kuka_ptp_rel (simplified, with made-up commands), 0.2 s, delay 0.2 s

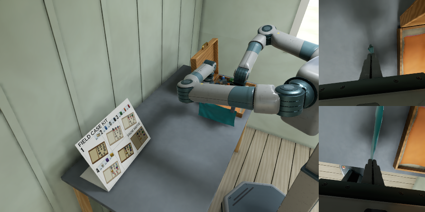R joints 95 9 -115 119 -98 67 -93, 428 23 137, 0 0 -100, 40 -92 0, 2. L joints 76 27 -88 97 77 -88 93, 605 99 137, 0 0 -100, 39 -92 0, 2. Torso joints 795. Base. Camera -207 1087 1045, 63 -48 -61, -60 -80 0

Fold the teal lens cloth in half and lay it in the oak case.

R: PTP_REL {A1 0.03, A2 0.02, A3 0.01, A4 0.17, A5 -0.08, A6 0.01, A7 0.16}
R: GRIP(3.5)
L: PTP_REL {A1 0.03, A2 0.01, A3 0.00, A4 0.17, A5 -0.02, A6 -0.05, A7 0.16}
L: GRIP(3.0)
SET_base({forward 12.3, left -29.2, turn_left 0.11})
